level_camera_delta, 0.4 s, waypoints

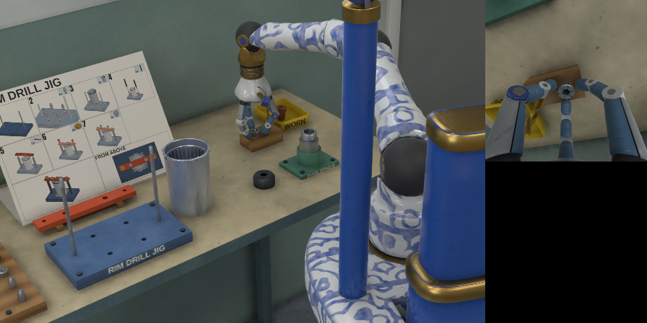R -11 933 1800, 0 100 0, -98 0 18, 36, tips 0 -26 147, 23 13 147, -22 13 146. Base. Camera 982, -2 50 87, 100 5 0

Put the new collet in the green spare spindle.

R500503500500500500487t500504499i492496499m507497500 B500500500
